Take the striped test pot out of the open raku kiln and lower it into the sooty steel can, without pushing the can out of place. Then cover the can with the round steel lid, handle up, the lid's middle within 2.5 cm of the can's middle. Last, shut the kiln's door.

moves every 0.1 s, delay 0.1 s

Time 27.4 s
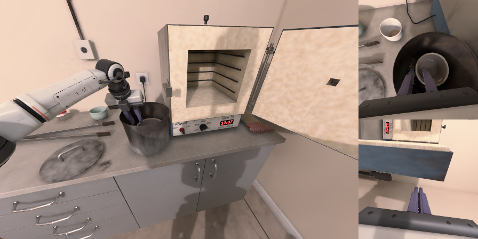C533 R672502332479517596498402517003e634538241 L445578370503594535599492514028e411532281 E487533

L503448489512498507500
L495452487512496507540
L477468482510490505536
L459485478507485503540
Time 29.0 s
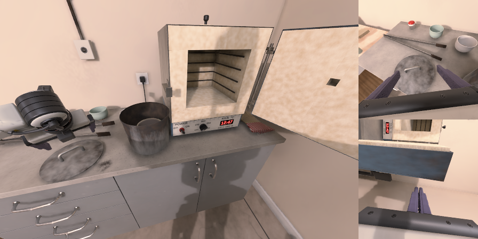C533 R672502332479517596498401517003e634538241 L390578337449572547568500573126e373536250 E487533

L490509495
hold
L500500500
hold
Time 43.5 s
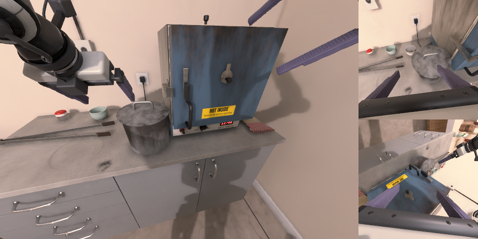C533 R546501331440564548429430506128e617524282 L441536339490571570599500514128e385517261 E487533

done
